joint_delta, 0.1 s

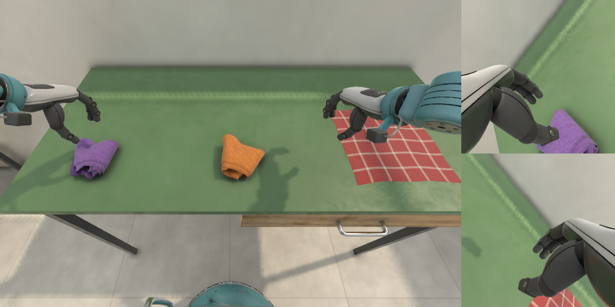R joints 101 72 -100 127 47 -50 57, 515 -255 924, 17 5 -98, 95 26 18, 49, tips 15 15 124, 21 79 125, 4 79 125. L joints 62 78 -50 118 70 -61 26, 499 344 932, 0 0 -100, -97 25 0, 55, tips 15 -12 125, 21 -82 125, 4 -82 125. Torso joints 242. Base. Head 0 54. Camera 168 0 1286, 58 0 -81, 0 -100 0

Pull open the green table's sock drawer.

R500506500505499501500501t500500500i500500500m500500500 L500503501507499499505500t500500500i500499500m500500500 B488495500
